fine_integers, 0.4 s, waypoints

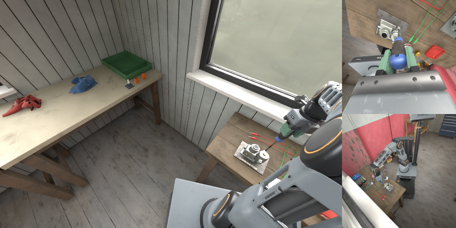R 395 -230 1038, -1 1 -100, 8 -100 -1, 31. Base. Head 12 49. Camera 16 183 1476, 64 14 -75, 21 -98 0
39496,-23021,103793,-31334,-1197,123,3098,0,0,0,2085,8553

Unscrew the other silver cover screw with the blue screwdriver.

39721,-22947,103391,-29316,-11404,136,2163,7,0,2,2082,8553
